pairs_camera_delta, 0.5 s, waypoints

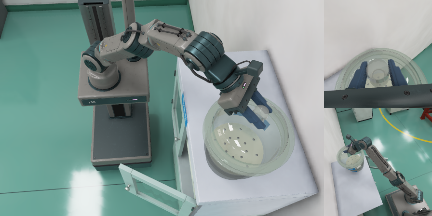R 248 22 655, 70 65 30, -50 74 -44, 39. Camera 2068, 2 -50 -87

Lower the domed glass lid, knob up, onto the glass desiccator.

position x=-2 y=+7 z=+17 rotation rx=-0.1 ry=+0.1 rz=+0.0 grip=-38
